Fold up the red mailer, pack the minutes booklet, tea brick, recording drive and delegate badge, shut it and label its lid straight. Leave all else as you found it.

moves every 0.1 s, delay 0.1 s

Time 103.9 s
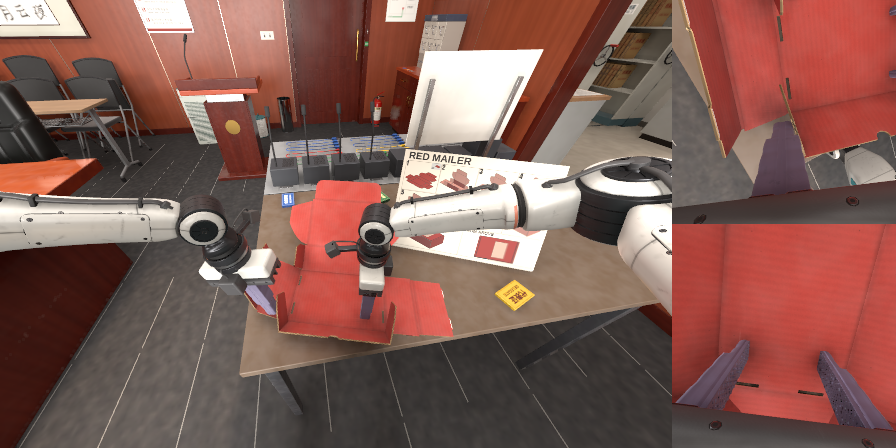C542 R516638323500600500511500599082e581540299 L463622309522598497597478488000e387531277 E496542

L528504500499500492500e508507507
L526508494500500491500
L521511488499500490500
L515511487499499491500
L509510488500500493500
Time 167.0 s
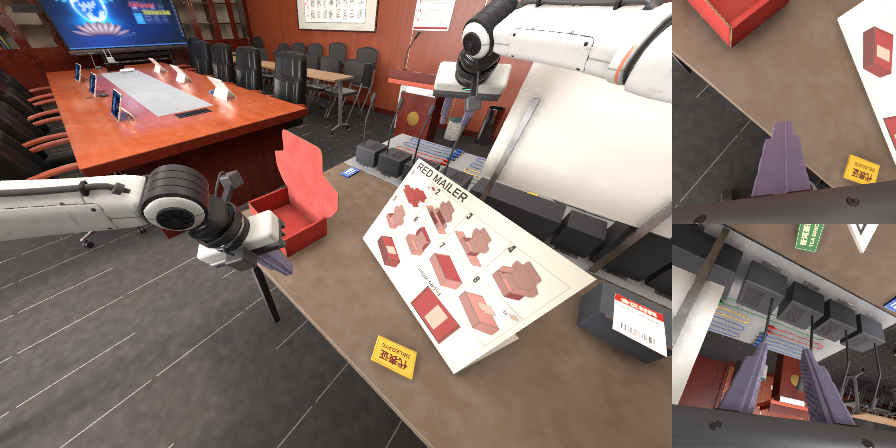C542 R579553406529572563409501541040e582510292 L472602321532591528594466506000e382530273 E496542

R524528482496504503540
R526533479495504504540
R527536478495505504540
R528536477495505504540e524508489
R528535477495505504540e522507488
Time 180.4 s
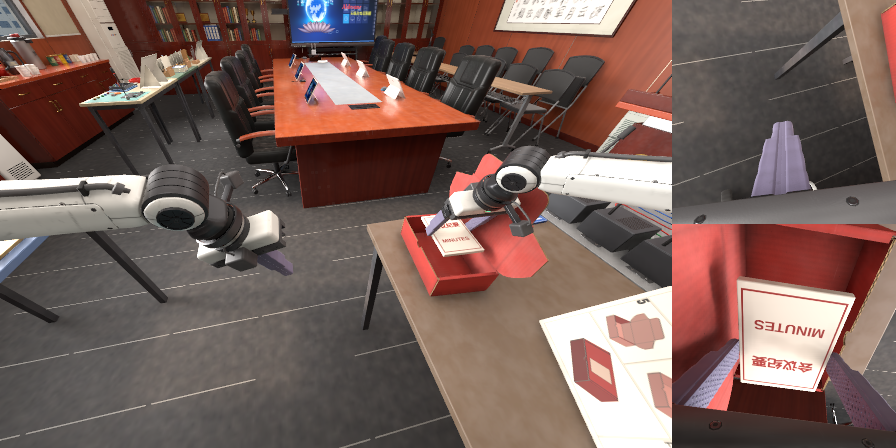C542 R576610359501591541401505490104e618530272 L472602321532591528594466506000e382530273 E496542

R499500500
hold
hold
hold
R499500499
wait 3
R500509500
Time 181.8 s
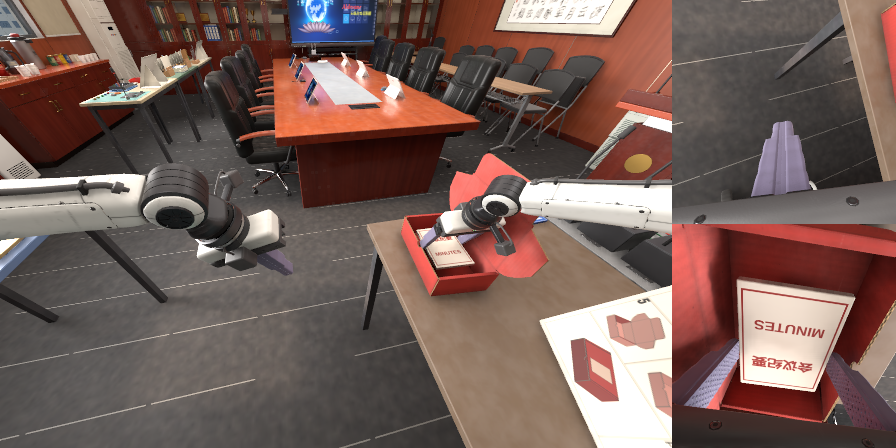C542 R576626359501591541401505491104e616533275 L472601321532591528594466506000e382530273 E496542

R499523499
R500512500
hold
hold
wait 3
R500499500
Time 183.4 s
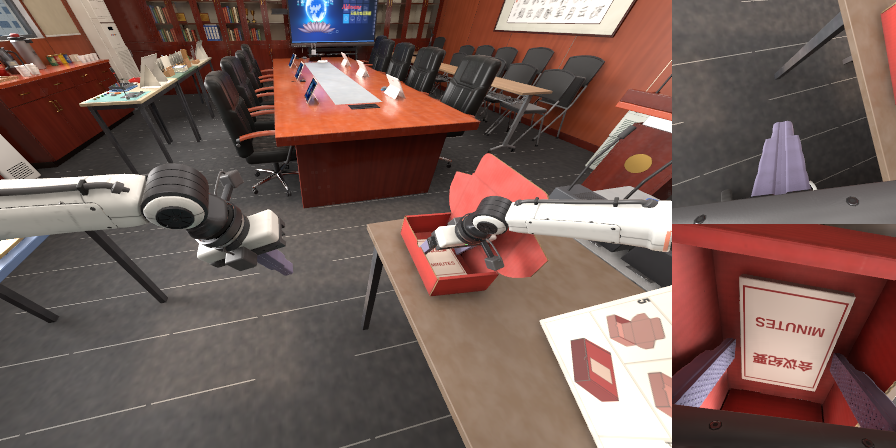C542 R576635359501591541401505491115e614538277 L472601321532591528594466506000e382530273 E496542

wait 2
R500492500
R500482500
R500469500
R500460499500501500500
R499456498500504503500e506483491
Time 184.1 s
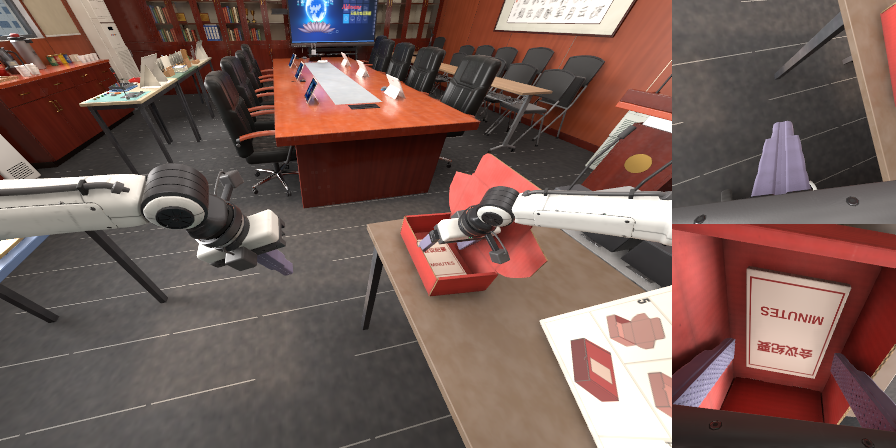C542 R576627359501591541401505491115e616535275 L472601321532591528594466506000e382530273 E496542

R498457496500510506500
R495462492501518511500
R492467489501525515500
R491469487500529519500
R490470486500531520500
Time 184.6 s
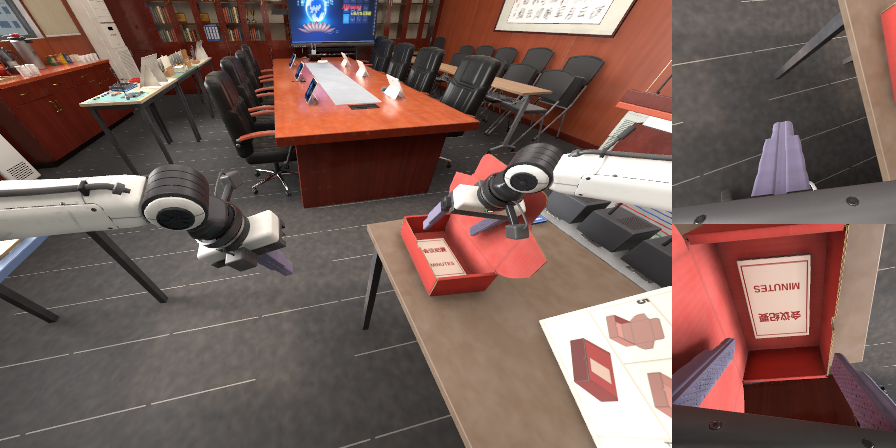C542 R574605356497590543402489517115e620529268 L472602321532591528594466506000e382530273 E496542

R490471486500532521500
R490471487499532521500e508495485
R491472486498531521500
R491471486498530522500
R490471486497530522500
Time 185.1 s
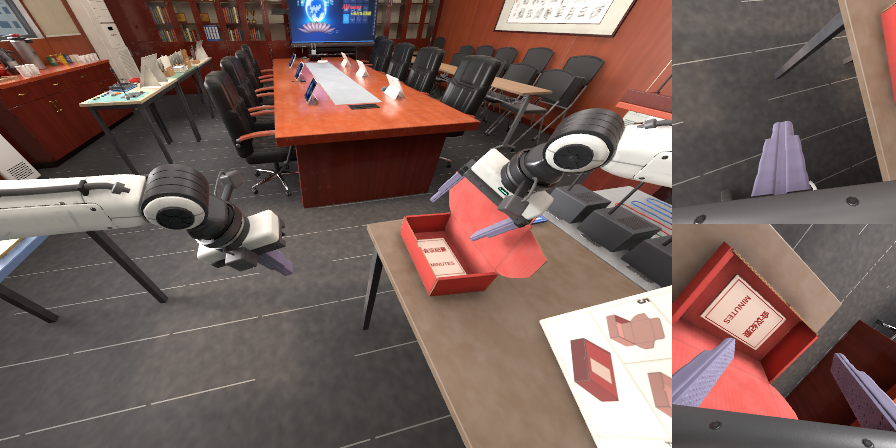C542 R568588348489587548441456567115e625528259 L472602321532591527594466506000e382530273 E496542

R490471486496530522500
R490471486496530523500
R490471486495530523500
R491471486494529523500
R490471487494528523500e503495491
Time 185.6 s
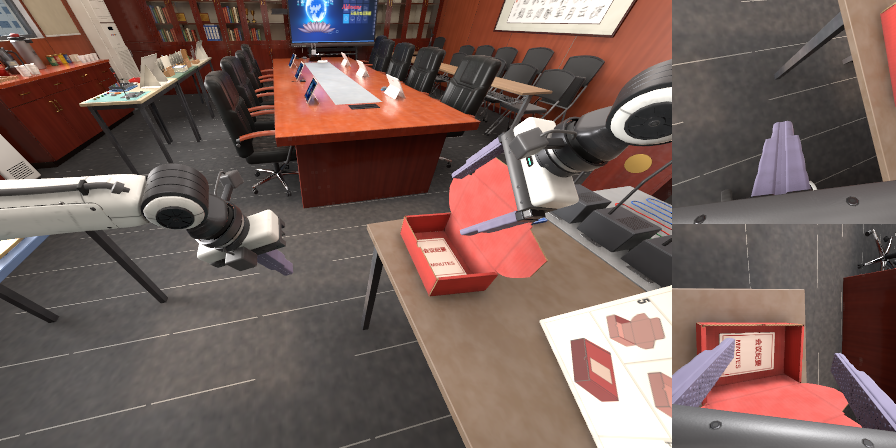C542 R563571340481583552510449586115e628528253 L472601321532591528594466506000e382530273 E496542

R491472487494527523500
R492474488494525522500
R493481491495519517500
R495488494496512510500
R498494497498506505500
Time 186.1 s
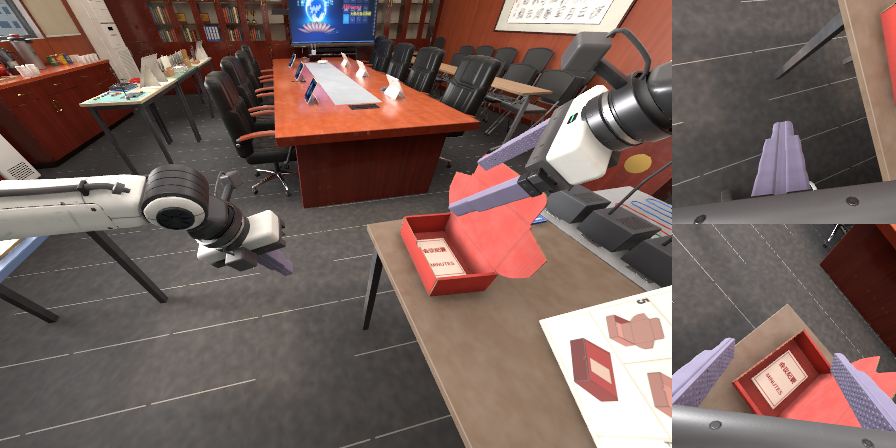C542 R558557333473579555565473571115e629527248 L472602321532591528594466506000e382530273 E496542

hold
R500500500
hold
B499500501
B499500511
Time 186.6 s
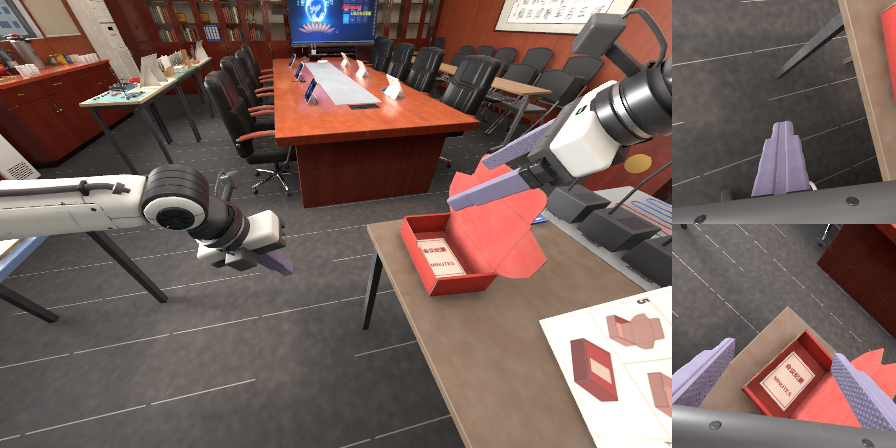C542 R557555332472579555570477568115e629526248 L472602321532591528594466506000e382530273 E496542

B500500527
R499500501 L499500500 B501500538
R498500501 B500500536
B500500521
B503500506
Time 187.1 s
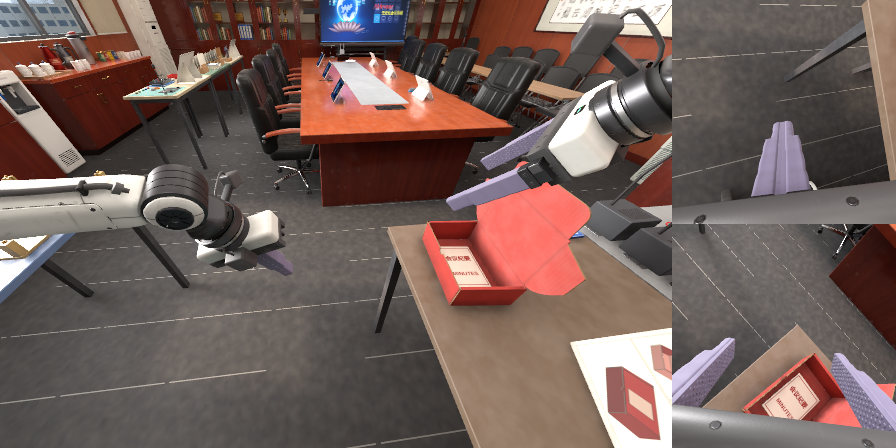C542 R557555333473579555570477568115e630526247 L472602320532591528594465506000e383530273 E496542

R502500500 B511500499
B521500499
B531500499
B540500500
B549500500
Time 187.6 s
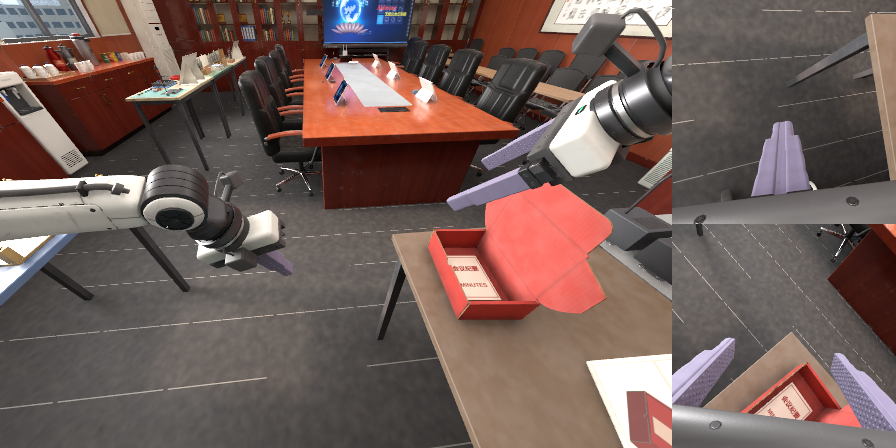C542 R557555333473579555570477568115e630526246 L472602321532591528594466506000e382530270 E496542

R500501501 B555500500
B560500500
B563500500
B565500500
B565500500
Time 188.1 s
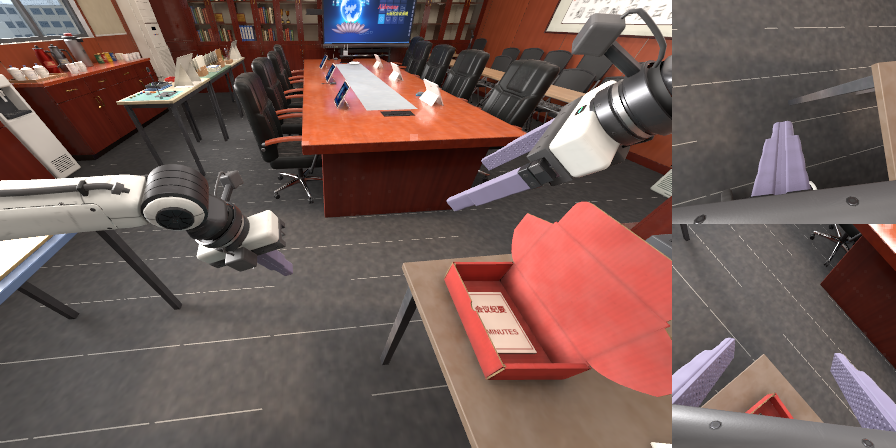C542 R557555333473579555570477568115e630526245 L472602321532591528594466506000e382530269 E496542

B563500500
B560500500
B555500500
B549500500
B541500500
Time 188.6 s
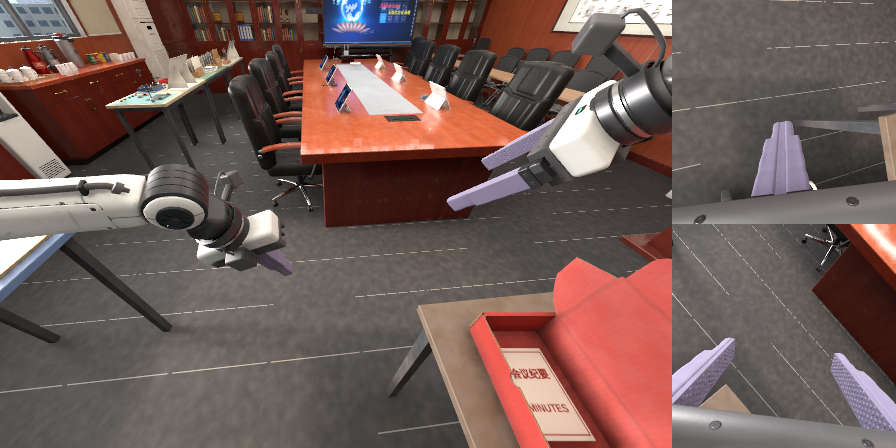C542 R557555332473579555570477568115e630526245 L472602320532591527594466506000e382530269 E496542

B532500500
B522500500
B512500500
B503500497
B499500488
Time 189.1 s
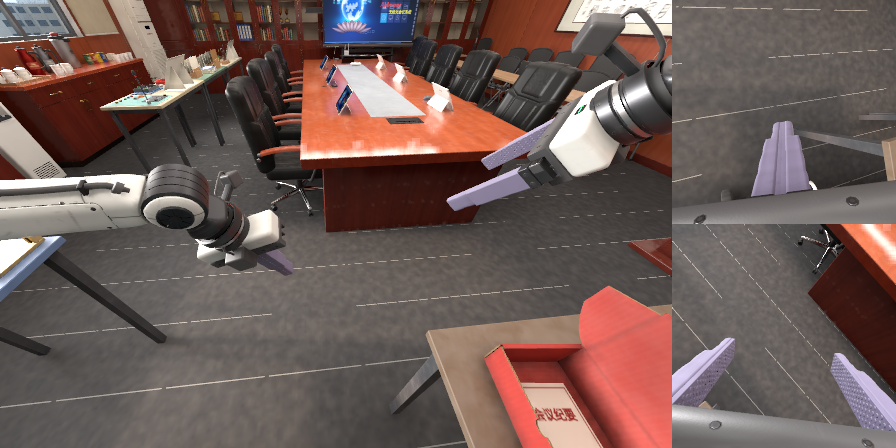C542 R557555332472579555570477568115e629526248 L472602320532591527594466506000e382530272 E496542

B499500475
R501500500 L501500501 B500500462
R502501500 B501500450
L501500500 B501500440
B501500433
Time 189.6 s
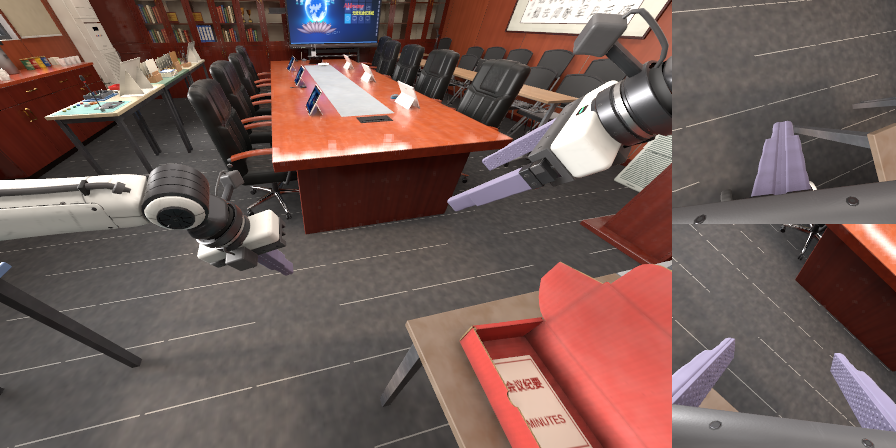C542 R558555332473579555570477568115e629526251 L472602321532591528594466506000e381530270 E496542

L501500500 B500500429
B500500428
B500500430
B500500434
R500500500 B500500441
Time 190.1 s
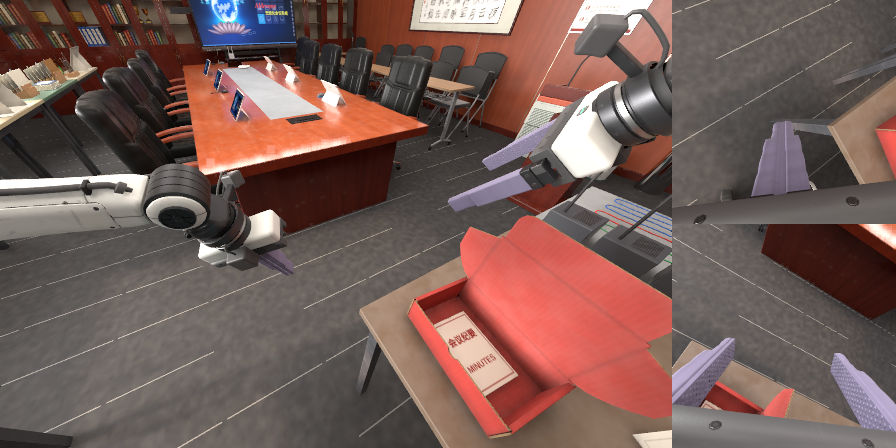C542 R558555332472579555570477568115e628527251 L472602321531591527594466506000e381530270 E496542

B500500451
B500500463
L499500500 B500500475
R498500501 B500500488
L498500499
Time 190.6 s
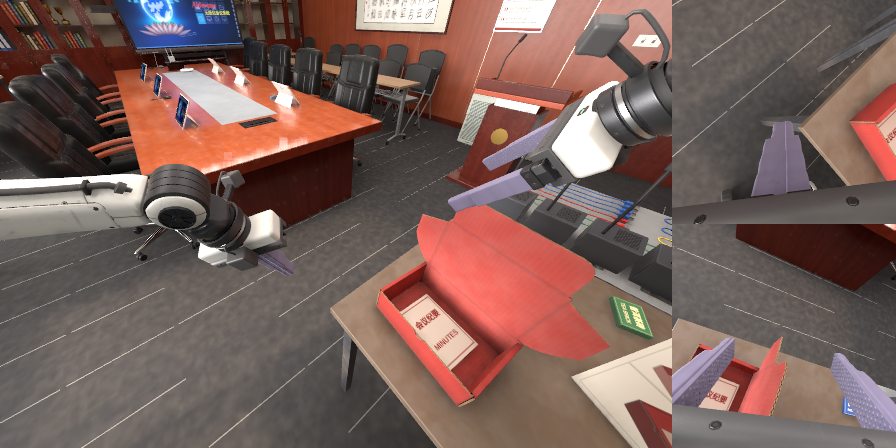C542 R558555332472579555570477568115e629527248 L472602321531591528594466506000e382530272 E496542

hold
L500500500
hold
hold
hold
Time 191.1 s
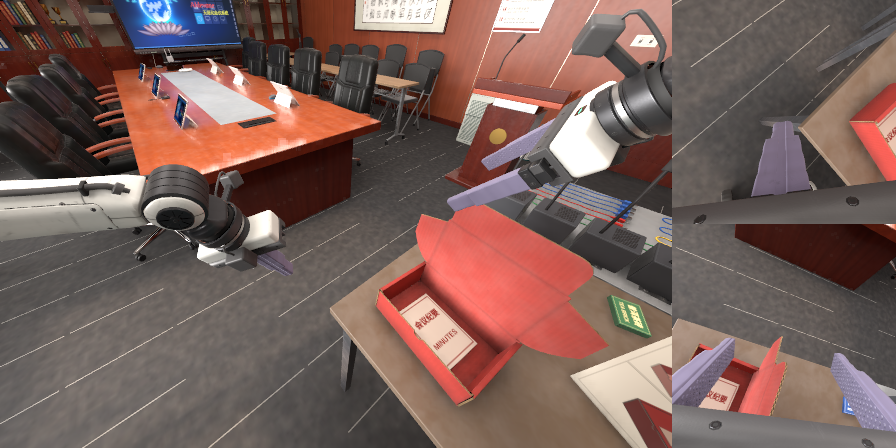C542 R558555332472579555570477568115e629526248 L472602321532591528594466506000e382530273 E496542

E499500
E486500
E458500
E426499
E403499
E400499
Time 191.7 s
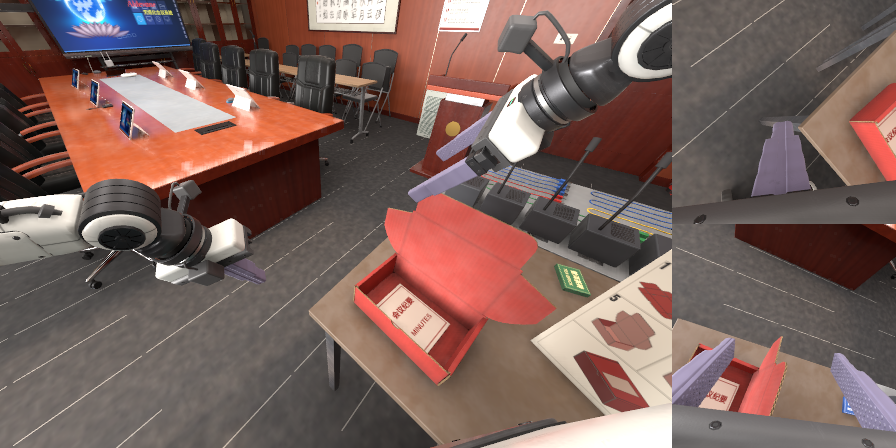C542 R535555343462579548555477580115e622526275 L453602314525591533591466525000e375530249 E484542

E417499
E449499
hold
hold
hold
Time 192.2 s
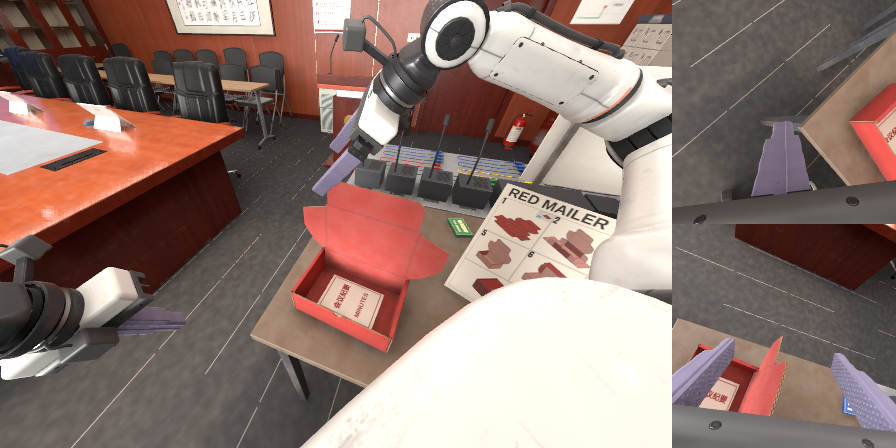C541 R493556349448579533524477594115e598527315 L426602294512591540577466554000e375530206 E464542

hold
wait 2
R507502503495503501505
R517504507488508501500
R530508513479514501500
R540511518472519500500
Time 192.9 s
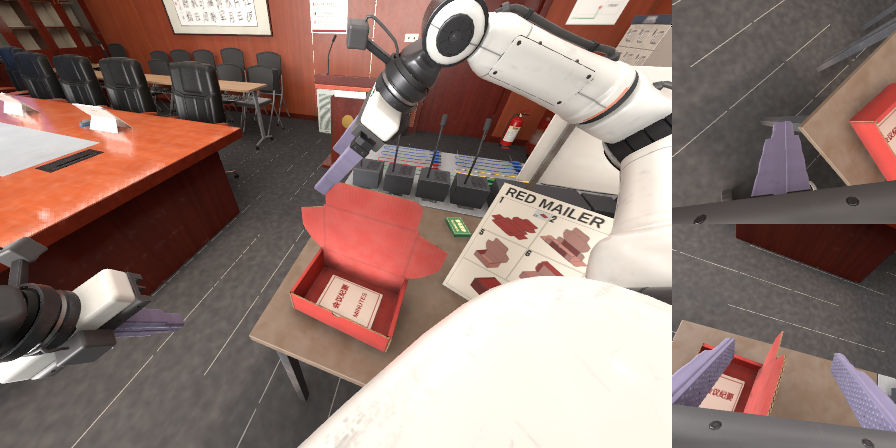C541 R496556350448581528529486594115e599528314 L426602293512591540576466555000e375530205 E464542

R545512520469522499500
R546513520469523497500
R545517520473525493500
R543521519477527489500
R542525518483529486500
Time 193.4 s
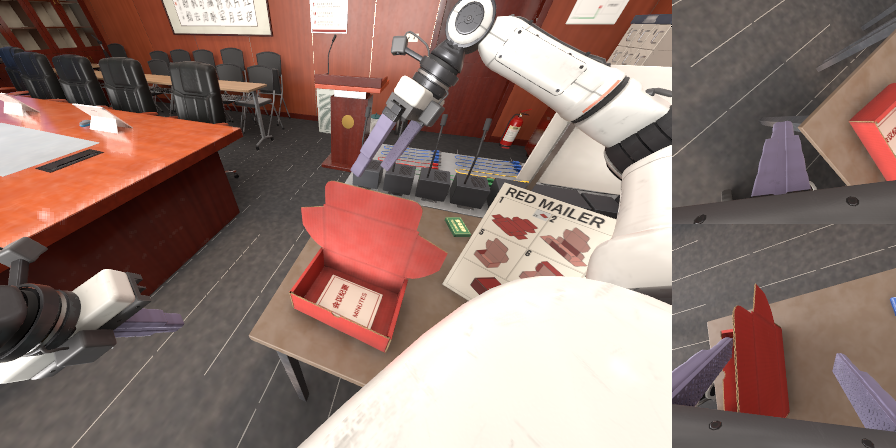C541 R520564360457590500566532568120e601531314 L426602293512591540576466555000e375530205 E464542

R542527518488531483500e497497502
R543528517492532481500e498497501
R543528517494533482500e498500502
R543529517496533482500e498502502
R542529517498533482500e497502503
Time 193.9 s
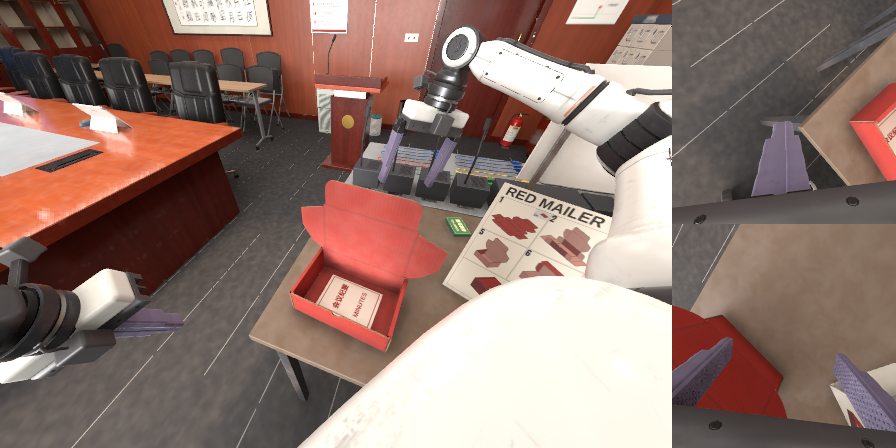C541 R544578370483598495598517509120e599530315 L426602293512591540576466555000e375530205 E464542

R542528516500533483500e497502503
R542528516502533483500e496502504
R542528517505533483500e495502505
R542528517506533483500
R543528517508533484500
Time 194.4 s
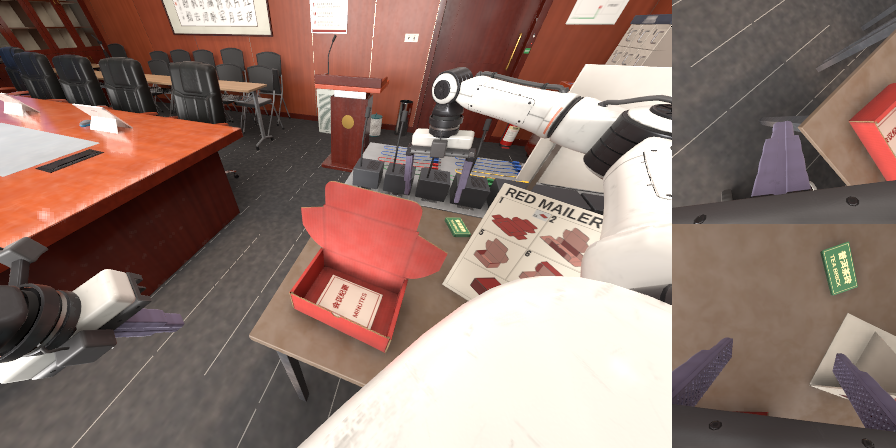C541 R568595379513599496584486447120e597532317 L426602293512591540576466555000e375530205 E464542

R542529517510532484500
R542528517513531483500
R542528516514531483500
R540527516516529485500
R538525516516526486500
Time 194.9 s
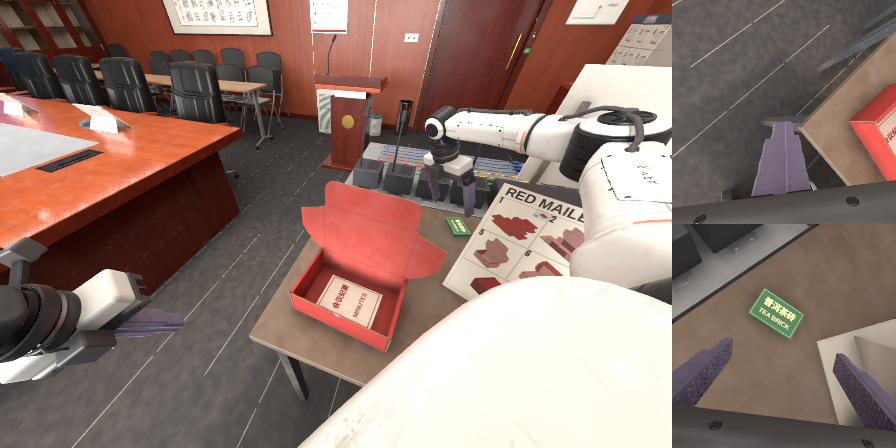C541 R592611387542591496530482406120e591535322 L426602293512591540576466555000e375530205 E464542

R529519512513519489500
R517512507509512493500
R508506503505505497500
R502502501502501499500
hold
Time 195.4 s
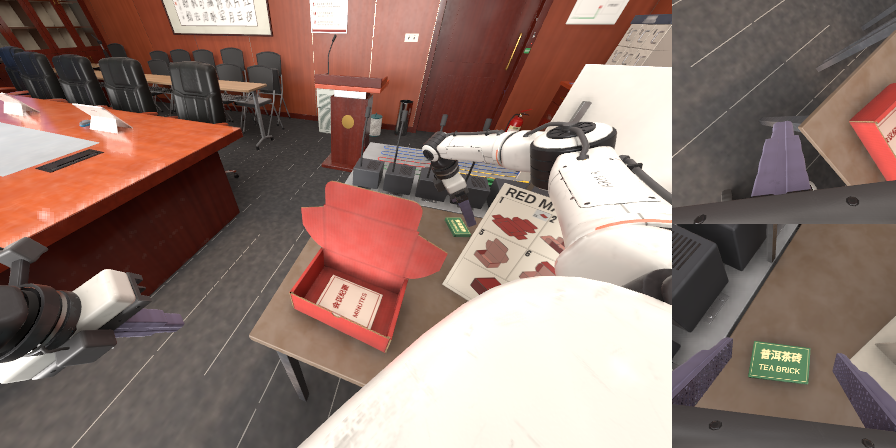C541 R606619392557582498496500400120e585539325 L426602293512591540576466555000e375530205 E464542

hold
hold
hold
R500501501
hold
R499500500
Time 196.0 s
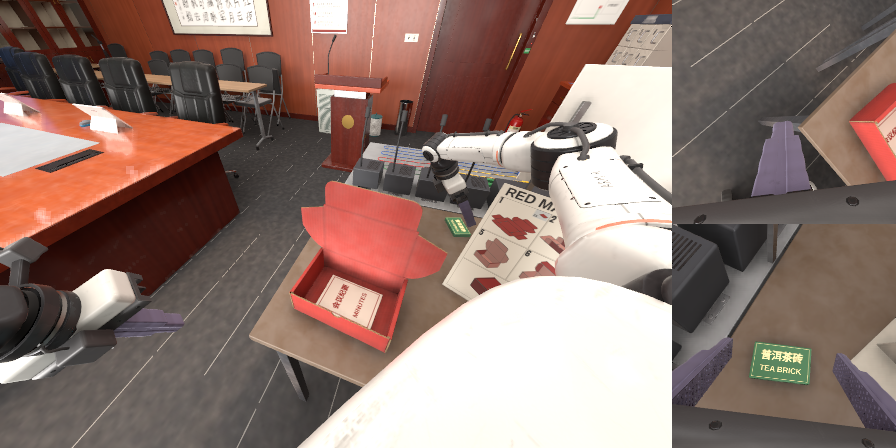C541 R606620393557582498497500400120e585540325 L426602293512591540576466555000e375530205 E464542

hold
hold
R504512500
R507524499
R507531499500499500500
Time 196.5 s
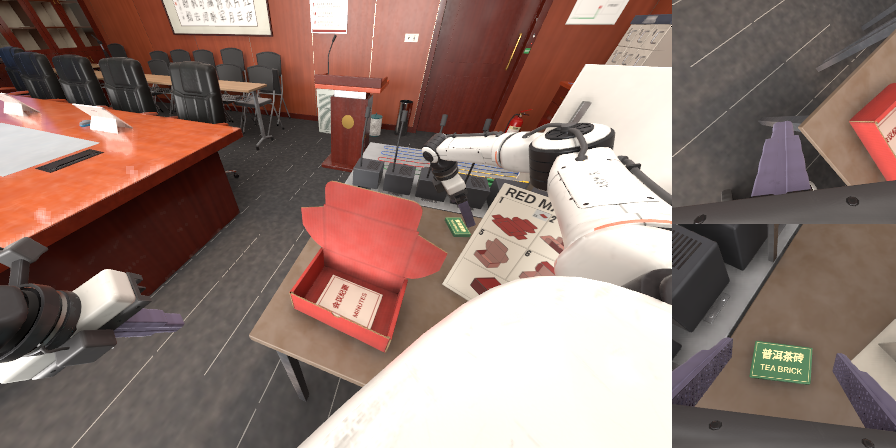C541 R606622393557582498496500400120e585540326 L426602293512591540576466555000e375530205 E464542

R506532500
R504525500
R501515500
R500507500
hold
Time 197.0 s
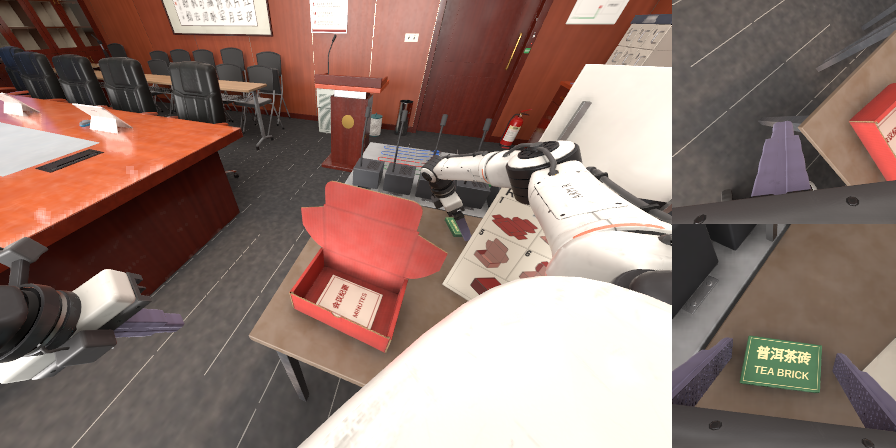C541 R609636392557582498497500400120e581547327 L426602293512591540576466555000e375530205 E464542

hold
R500499500500500500460
R500499500500500500460
R500500500500500500460
hold
R500500500500500500460
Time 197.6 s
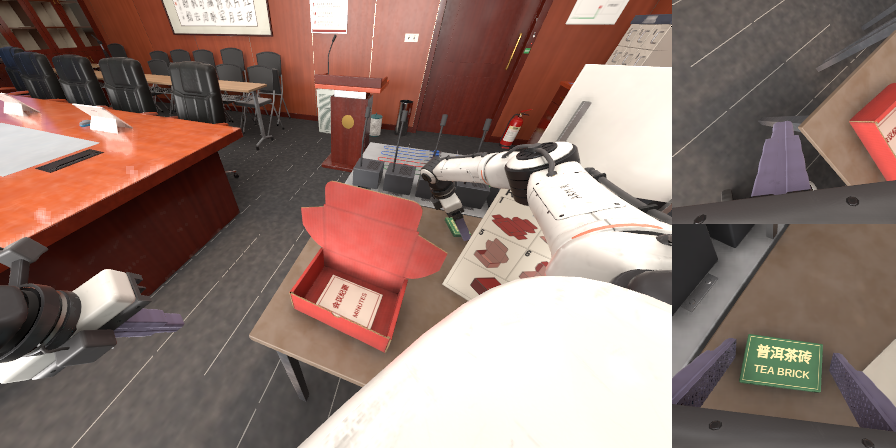C541 R609636392557582499497500400101e581547327 L426602293512591540576466555000e375530205 E464542

R500500500500500500490
R500500500500500500490
R500500500500500500490
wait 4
R498493500500499500500
R495486500499498501500
R485480499497494503500
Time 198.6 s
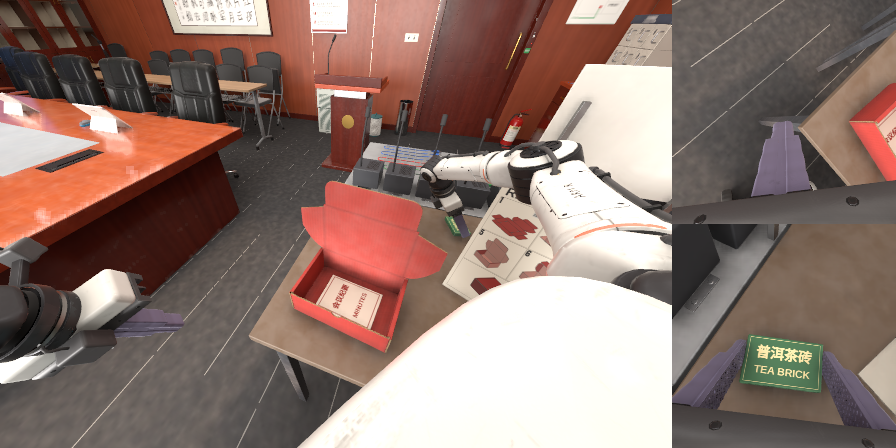C541 R608634392557582499499500400089e582547326 L426602293512591540576466555000e375530205 E464542

R472478498495490505500
R460480497494486505500e505484499
R453483496492484505500
R450485495490481505500
R449486494489477506500
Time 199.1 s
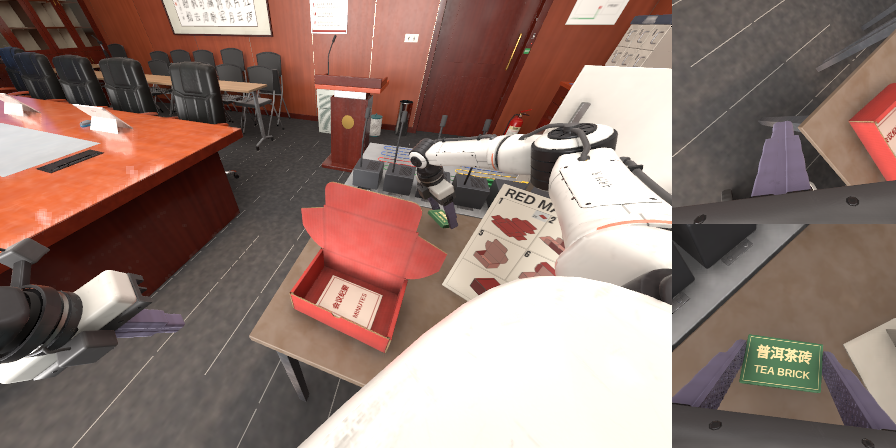C541 R588624391549587503524490403089e585540325 L426602293512591540576466555000e375531205 E464542

R448486494490474507500
R447486494490473507500
R447486494490472506500
R448486495491471506500e490492504
R448486494493471506500e490491504
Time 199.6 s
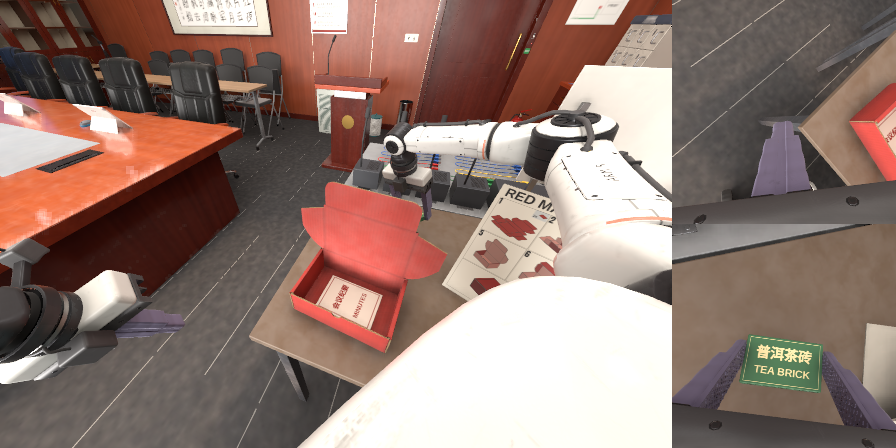C541 R559616388535593508570479432089e582536326 L426602293512591540576466555000e375531205 E464542

R448486494494471506500e489492504
R447486494494471506500e486493505
R448486494495470505500e485493505
R448486495497470504500e483492505
R448486494498470504500
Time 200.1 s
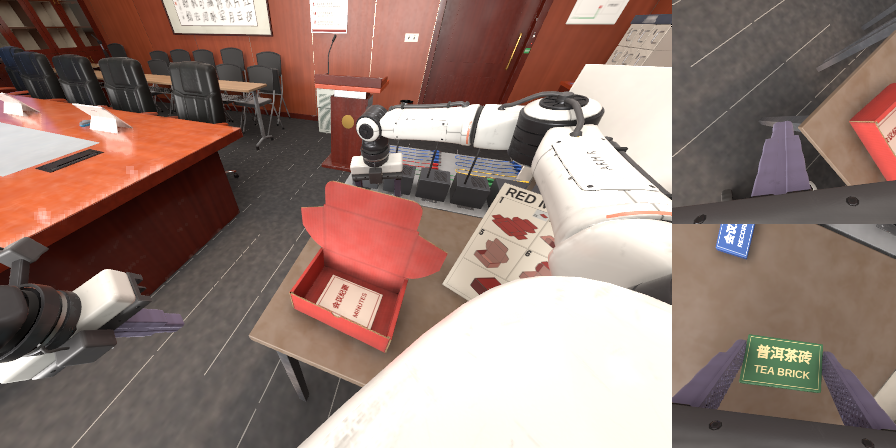C541 R530608385519597513597483484089e575531329 L426602293512591540576466555000e375530205 E464542

R447486494498470504500
R448486495499470504500
R448486494501470504500
R448486494502469503500
R448486494503469502500e476493503
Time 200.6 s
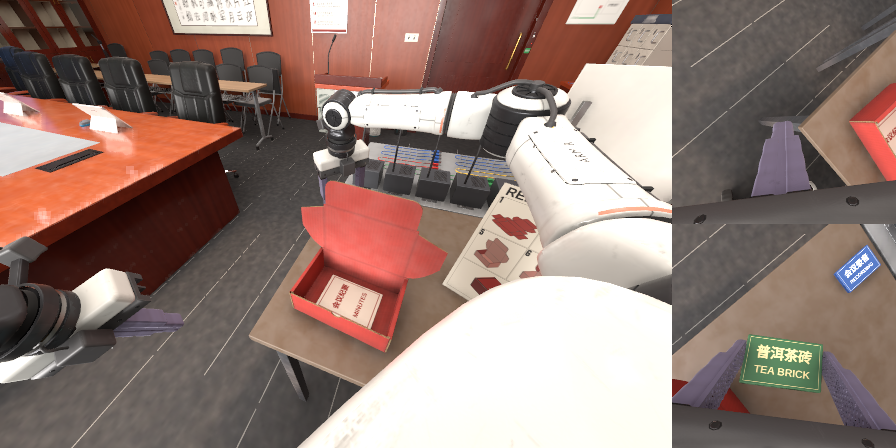C541 R500600382503598519590489541089e565529332 L426602293512591540576466555000e375530205 E464542

R448486495504470503500e477493502
R448485494505470503500e476496502
R449486492506471502500e475496501
R455488484507476501500e480495500
R462490475508482501500e486494499
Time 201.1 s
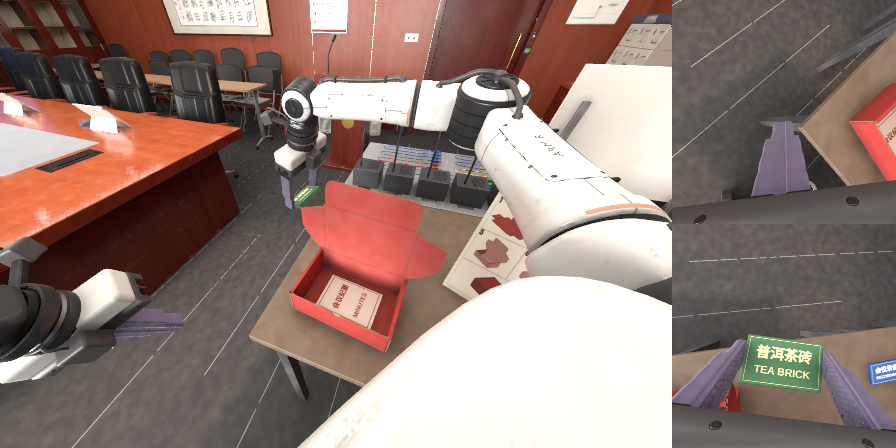C541 R472593379487596525554486583089e551526333 L426602293512591540576466555000e375530205 E464542

R470492464508489501500e491491498
R477495455507495500500
R483498452507497501500
R490501454506498501500
R506507461503498504500
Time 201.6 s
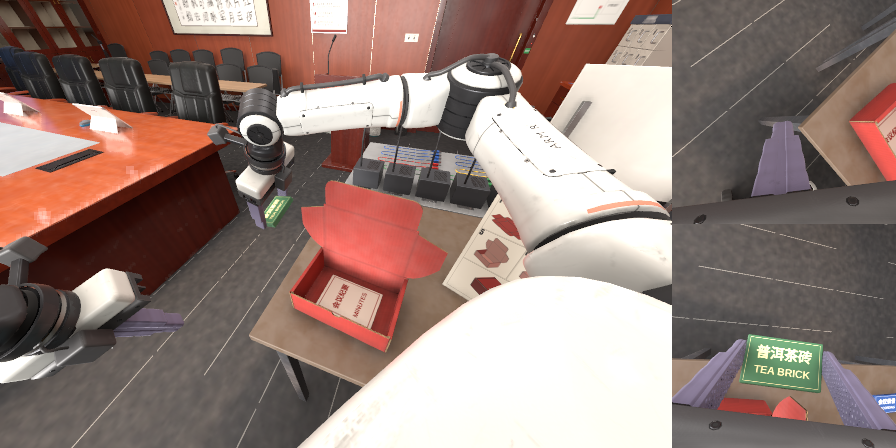C541 R457590356481591537541473587089e545521332 L426602293512591540576466555000e375530205 E464542

R522513467499498507500
R535519471497499509500e550512501
R541522474496499510500e558515496
R543522474495499511500
R543522474495499510500
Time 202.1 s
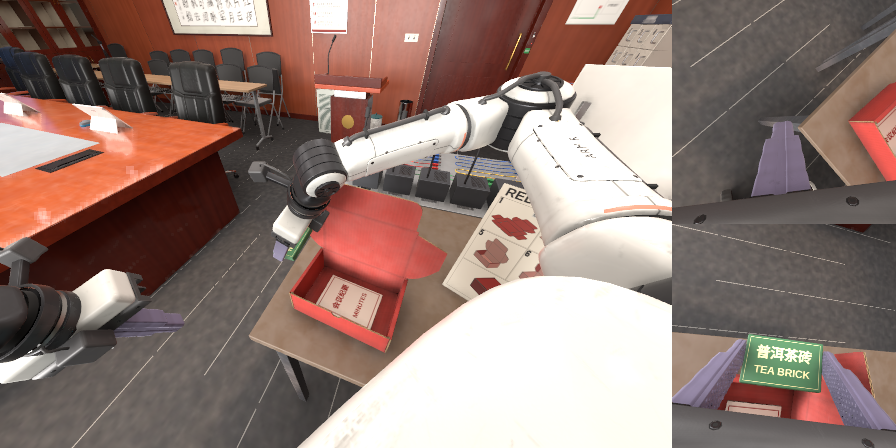C541 R473599339466587535542481589089e564526332 L426602293512591540576465555000e375530205 E464542

R542522476496499510500
R538520477496499509500
R529515482497499507500
R518510490498499504500
R508506496498500502500
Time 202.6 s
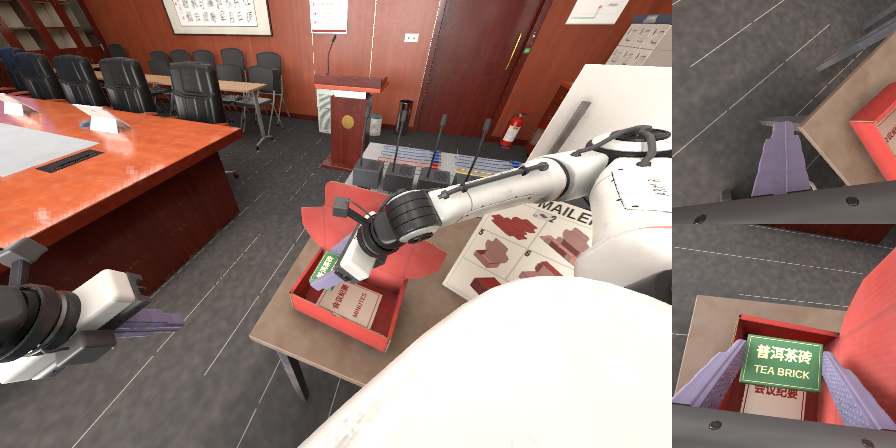C541 R492609327451582529543494590089e597539317 L426602293512591540576465555000e375530205 E464542

R502502500499500500500
hold
hold
R500499500
hold
R501504500
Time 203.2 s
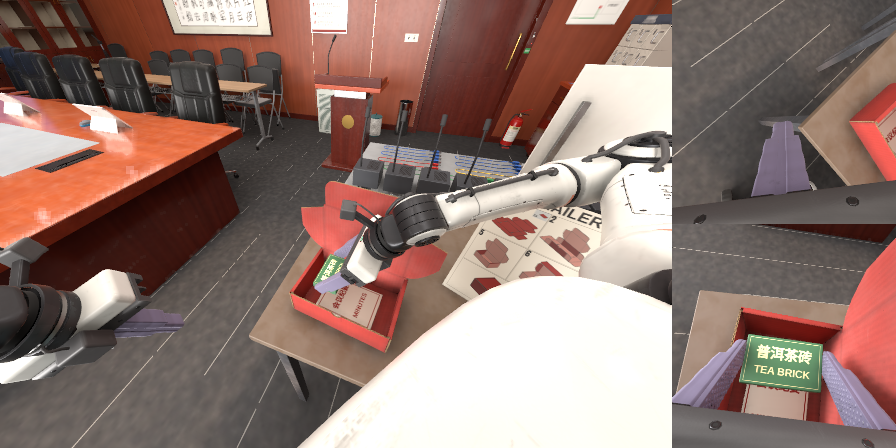C541 R493610327450582528543495590089e600539315 L426602293512591540576466555000e375530205 E464542

R502512500501500500500
R502524501
R501536502
R500540501
R500536500e490507509
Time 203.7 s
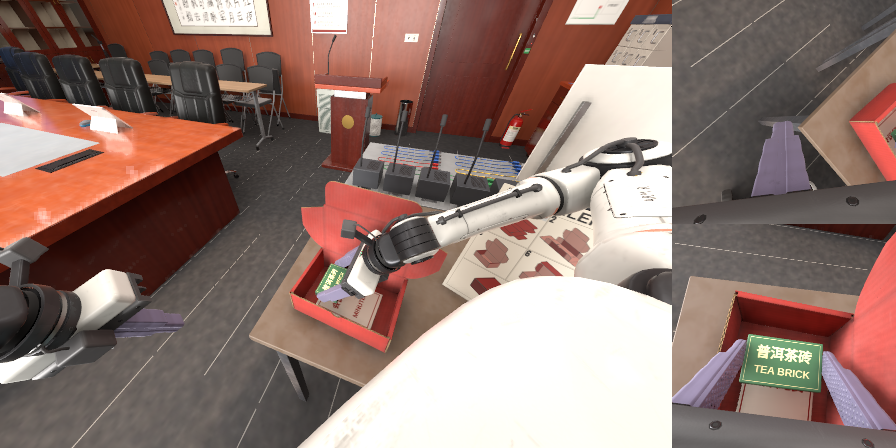C541 R494623327451582529543494590089e599542316 L426602293512591540576466555000e375530205 E464542

R501526499e492504507
R501515500
R500507499
R500502500
hold
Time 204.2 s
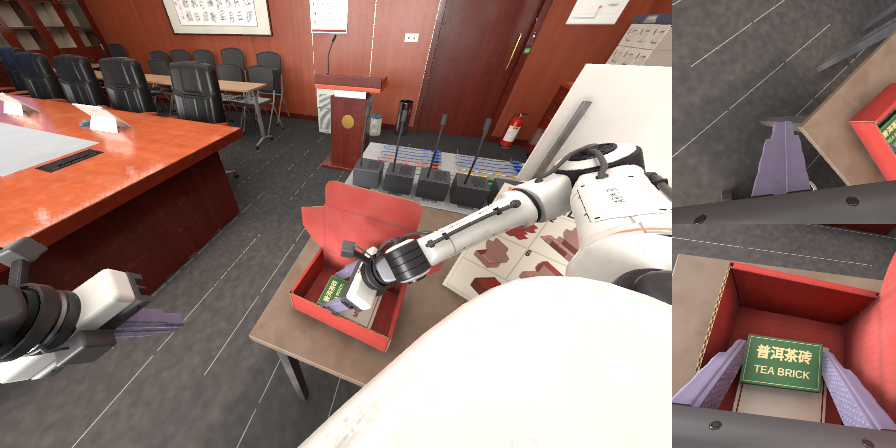C541 R494633327450582529543495590089e594545319 L426602293512591540576466555000e375530205 E464542

R500500501500500500500
hold
hold
R501500500500500500514
hold
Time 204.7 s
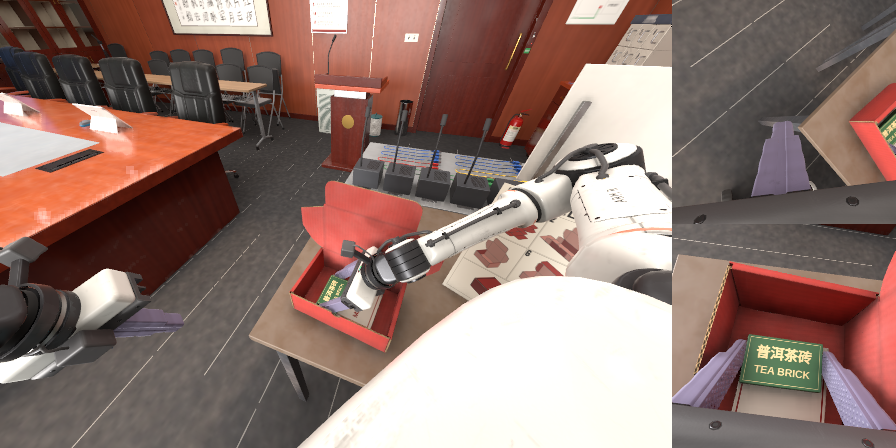C541 R494633327450582528543495590089e594545319 L426602293512591540576466555000e375530205 E464542

hold
hold
hold
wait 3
R499493500499500498500 L493499496500499501540
R499484501497500495500 L485497490499498502540
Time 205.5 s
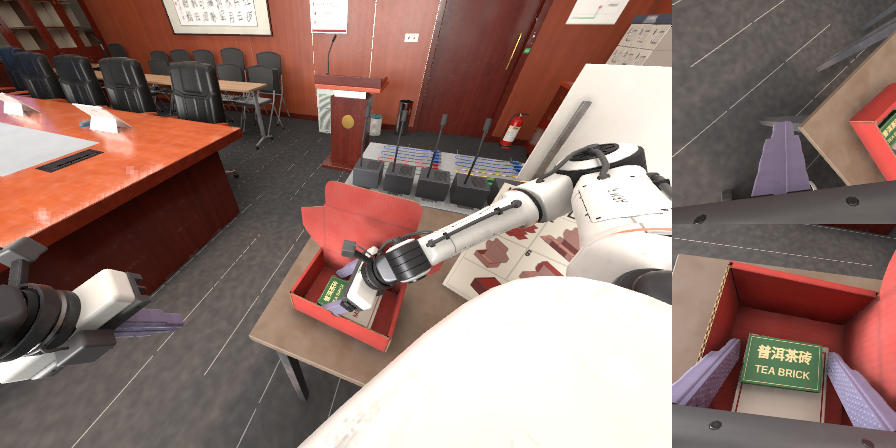C541 R494633327450582528543495590103e595545319 L426602293512591540576466555000e375530205 E464542

R500472501495500491500 L473494483498497502540
R500463499494501488500 L463492477497495503540
R496460494493504487500 L458492473497494504540
R491462489492508487500e463474520 L457492472497494505540e500496467
R484470481494515489500e447472523 L456492473497494505532e501496467
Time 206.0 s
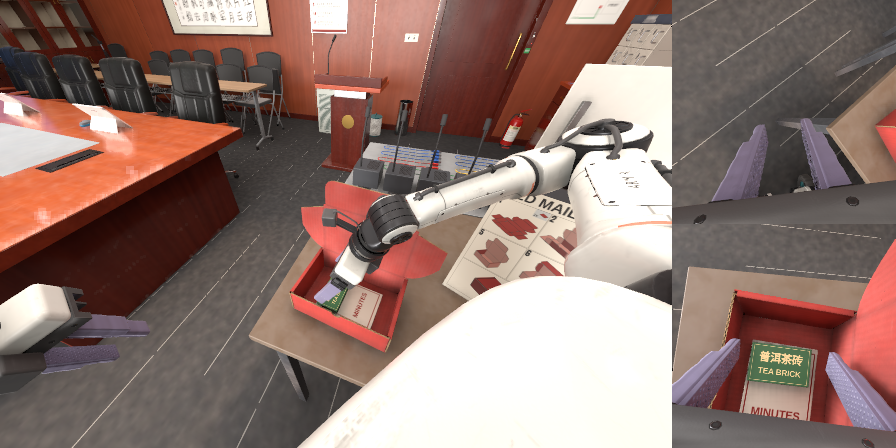C541 R493616326465591521545496589103e589537323 L409599283505593537574472561048e373530191 E464542

R477479473496522491500e431474522 L456492472496494505500
R474486469498525493500 L456492472497494505500
R474488470500525495500 L455491473497494505500
R481491476500519497500 L456491472497494505500
R488495485500512498500 L457491472497493505500
